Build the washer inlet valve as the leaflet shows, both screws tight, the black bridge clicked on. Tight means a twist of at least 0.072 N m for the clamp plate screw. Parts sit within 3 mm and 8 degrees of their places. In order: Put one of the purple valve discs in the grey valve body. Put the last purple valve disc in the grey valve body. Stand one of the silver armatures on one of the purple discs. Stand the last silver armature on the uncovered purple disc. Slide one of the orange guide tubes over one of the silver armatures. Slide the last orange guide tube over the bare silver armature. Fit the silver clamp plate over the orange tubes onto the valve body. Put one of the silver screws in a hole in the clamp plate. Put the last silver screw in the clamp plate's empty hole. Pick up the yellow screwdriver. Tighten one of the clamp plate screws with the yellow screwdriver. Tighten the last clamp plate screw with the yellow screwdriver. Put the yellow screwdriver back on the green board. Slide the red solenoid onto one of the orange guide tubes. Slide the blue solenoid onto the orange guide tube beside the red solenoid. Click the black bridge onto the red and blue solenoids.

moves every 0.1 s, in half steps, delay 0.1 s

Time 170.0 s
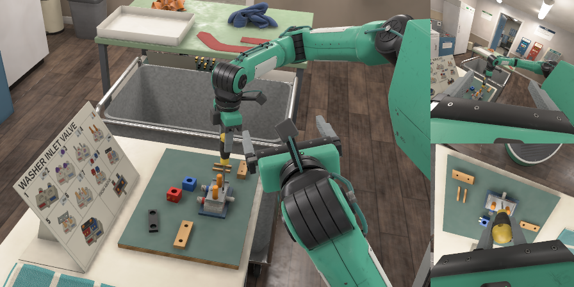C535 R516701533500600499551499414031e570652609 L532609418491507599597478510110e591680358

R504498500500386500500
R502498500500386500500
R502498500500384502500
R502498498500384502500
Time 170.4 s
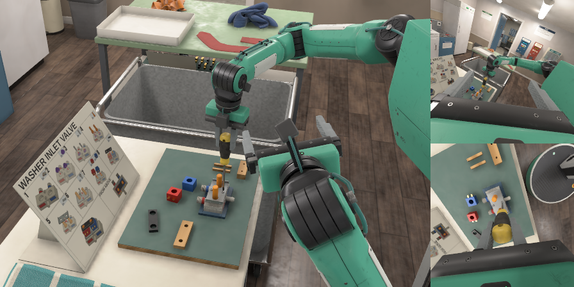C535 R516701533501600499599499483031e569650610 L532609418491507599597478510110e591680358

R502496498500386500500
R502498498500386500500
R502498500500386502500e492484500
R504498500500384502500
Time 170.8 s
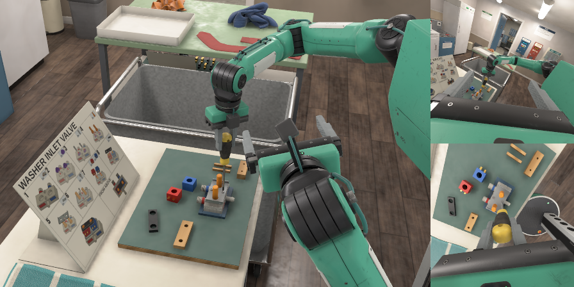C535 R516701533500600499577500564031e568647611 L532609418491507599597478510110e591680358

R502496498500384500500
R502496498500386500500
R502496498500386500500
R502498500500394500500
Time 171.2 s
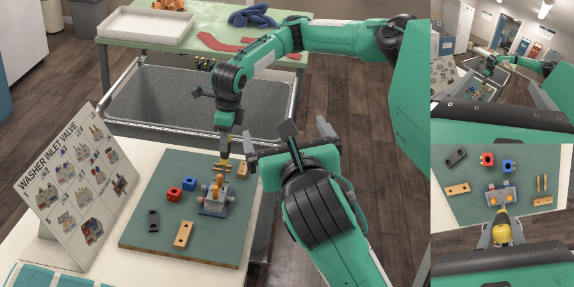C535 R516701533500600499500501600031e568645611 L532609418491507599597478510110e591680358

R502502500500432500500
R504506500
R504506498500506502500
R502504498500526502500
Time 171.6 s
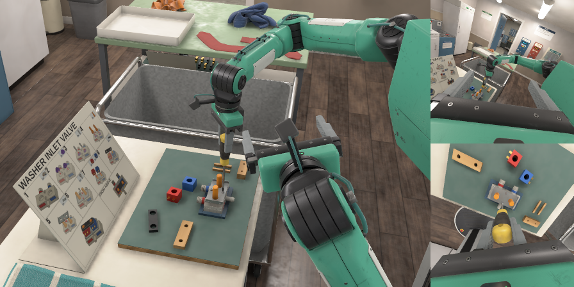C535 R516702532500600499461501592031e568645611 L532609418491507599597478510110e591680358

R502502500500562500500
R502500500500594500500
R502500500500610500500
R502500500502614500500
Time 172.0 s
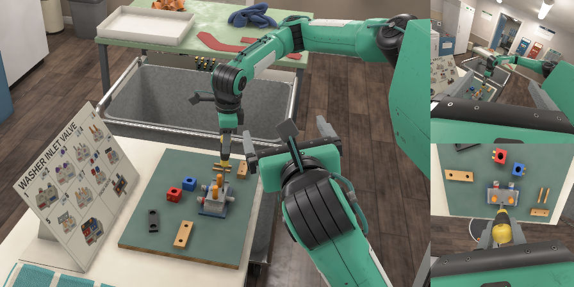C535 R516702533500600499513501599031e568646611 L532609418491507599597478510110e591680358

R502500500500614500500
R504500500500612500500
R504500500500612500500
R504500500500612500500e498506496
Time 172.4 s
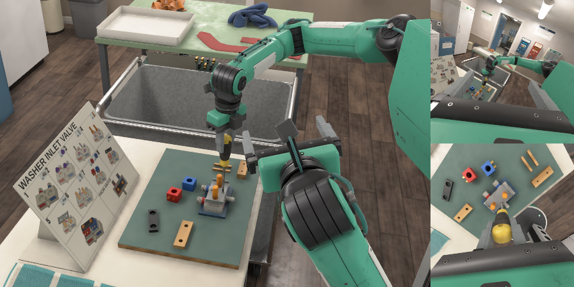C535 R516702533500600499583500555031e569649610 L532609418491507599597478510110e591680358

R502500498500612500500
R502500498500612500500
R502500498500614500500
R502500498500614500500
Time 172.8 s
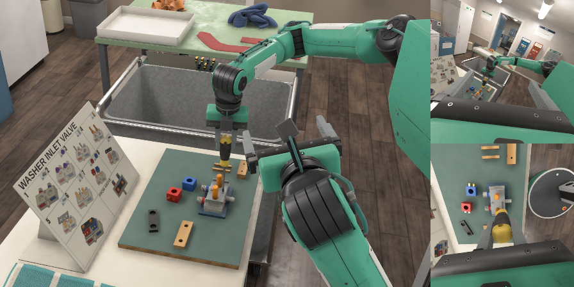C535 R516703533500600499597500474031e569651610 L532609418491507599597478510110e591680358

R504500500500612500500
R504500500500612500500
R504500498500612500500
R502500498500614500500
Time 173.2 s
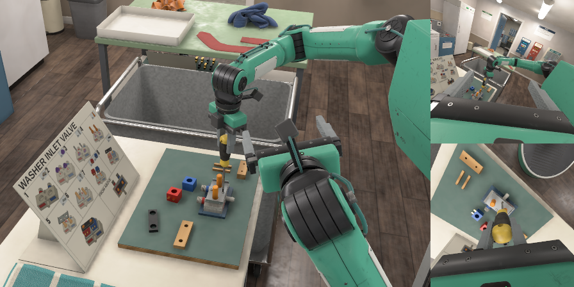C535 R516703533500600499544499410031e570654609 L532609418491507599597478510110e591680358

R502500498500612500500
R502502500500612500500
R502502500500612502500
R502502498500614502500
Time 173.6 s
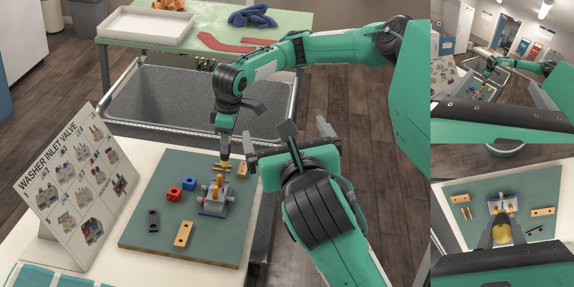C535 R516703532500600499462499408031e571658607 L532609418491507599597478510110e591680358

R502502498500614500500
R502502500500606500500
R502502500500564500500
R502502500500522500500
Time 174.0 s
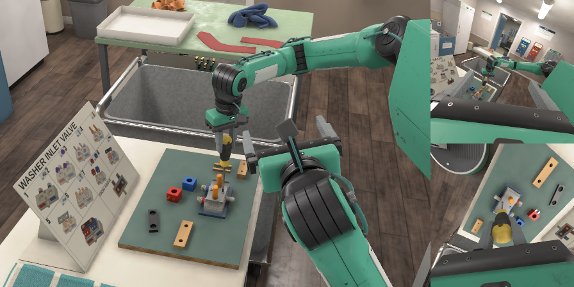C535 R516703532500600500407500462031e572663605 L532609418491507599597478510110e591680358

hold
hold
R504494500500500502500
R504488500500494502500
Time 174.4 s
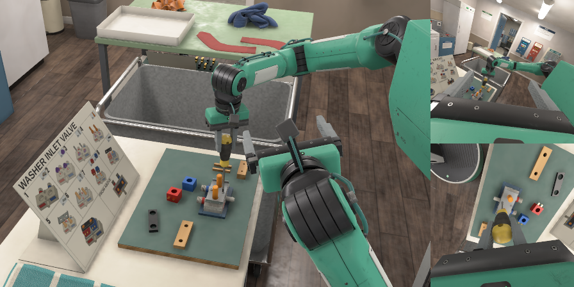C535 R516703532500600499406500466031e573663605 L532609418491507599597478510110e591680358

R502488500500452500500
R502494500500406500500
R502496500500388500500
R504496498500386500500
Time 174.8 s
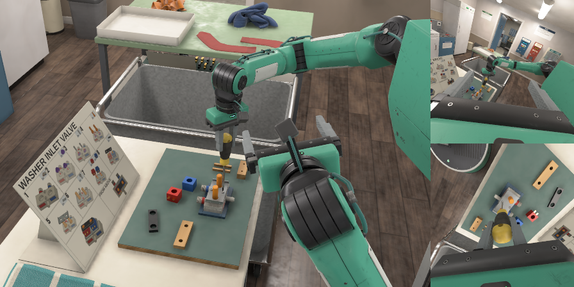C535 R516701533500600499431499428031e572659607 L532609418491507599597478510110e591680358

R504496498500386500500
R502498500500384500500
R502498500500384500500e492478506
R502498500500386500500
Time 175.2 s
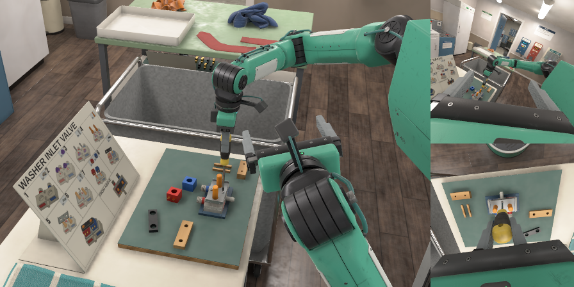C535 R516701533500600499511499401031e570655609 L532609418491507599597478510110e591680358

R502496500500386500500
R502496500500386500500
R502498500500384500500
R502498500500384500500
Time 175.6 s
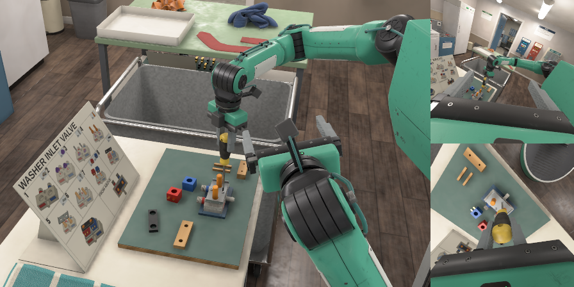C535 R516701533500600499582499443031e569651610 L532609418491507599597478510110e591680358

R504498500500386500500
R502496498500386502500
R502496498500386502500
R502498500500384500500
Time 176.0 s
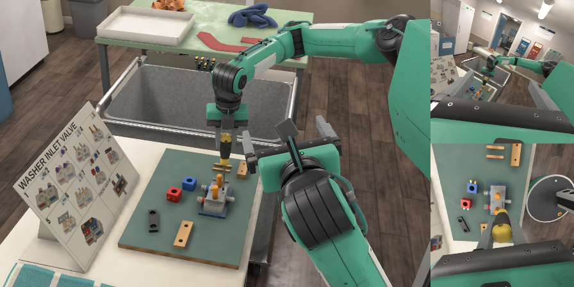C535 R516701533500600499597500526031e569649610 L532609418491507599597478510110e591680358

R502498500500384500500
R502498498500384500500
R502496498500386500500
R502496498500386500500
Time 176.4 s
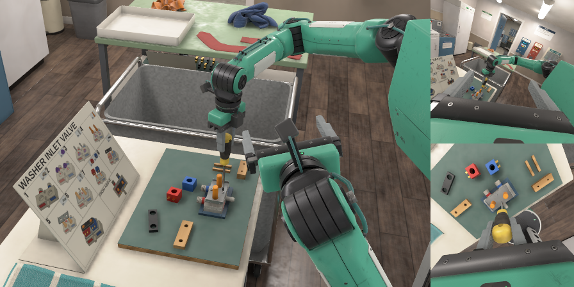C535 R515701533500600499542500591031e568647610 L532609418491507599597478510110e591680358

R504498498500386500500
R504498500500394500500
R502502500498432500500
R502504500
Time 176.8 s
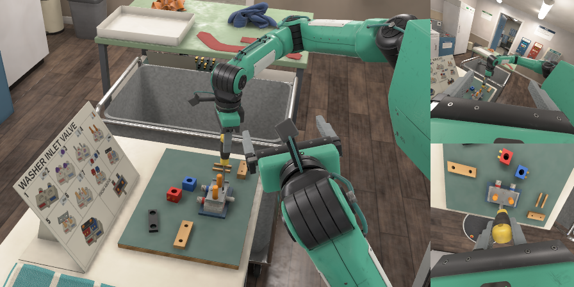C535 R516701533500600500465500594031e568645611 L532609418491507599597478510110e591680358

R504506500500506500500
R502504498502526500500e494502496
R502502498502562500500
R502500500500594500500
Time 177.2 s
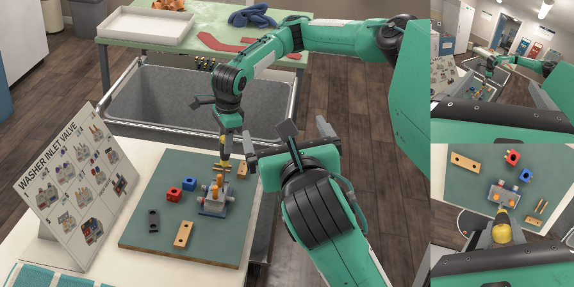C535 R516703532501600499475501597031e568645611 L532609418491507599597478510110e591680358

R504500500500610500500
R504502500500612500500
R502500500500612500500
R502500500500614500500
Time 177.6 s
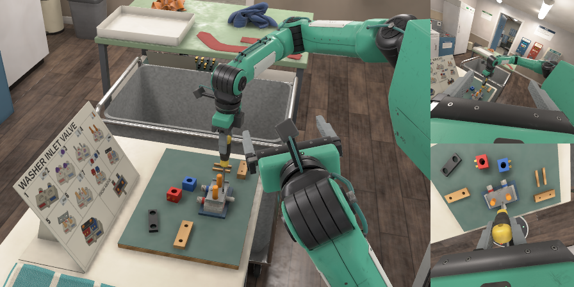C535 R516703533500600499553501585031e569647611 L532609418491507599597478510110e591680358

R502502500500614500500
R504502498500612500500
R504502498500612500500
R502502498500612500500
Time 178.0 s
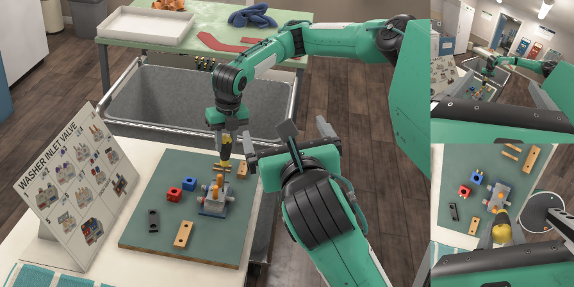C535 R516703533500600499599500516031e570650610 L532609418491507599597478510110e591680358

R502500498500614500500
R502500500500614500500
R502502500500612500500e502512496
R504502498500612500500
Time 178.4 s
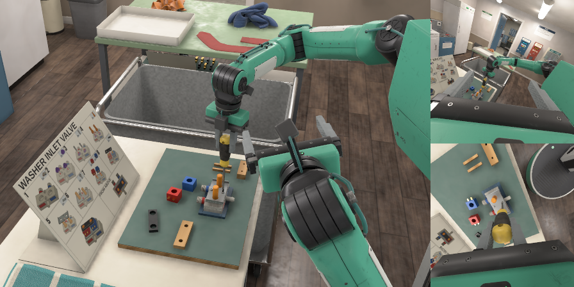C535 R516703533500600499577499436031e570653609 L532609418491507599597478510110e591680358

R504502498500612500500
R502502498500612500500
R502502500500614500500
R502502500500614500500
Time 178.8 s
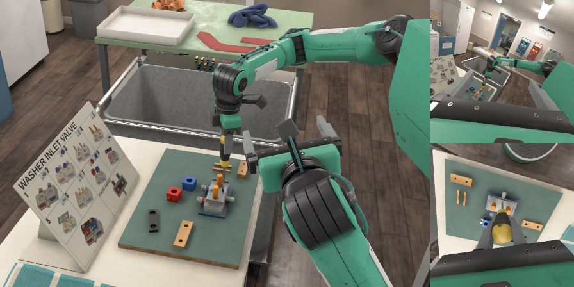C535 R516703532500600500503500400031e571657608 L532609418491507599597478510110e591680358

R502502500500614500500
R502502498500612502500
R502502500500612502500
R502502500500606500500
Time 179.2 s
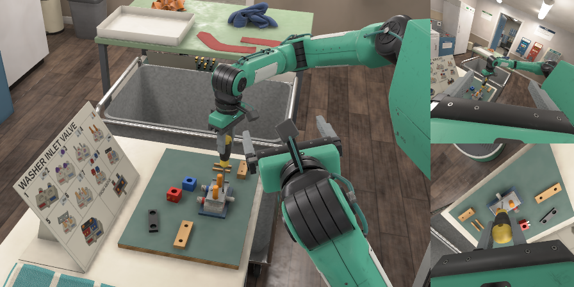C535 R516703532500600500427500432031e572662606 L532609418491507599597478510110e591680358

R502502500500566500500
R502502500500524500500
hold
hold
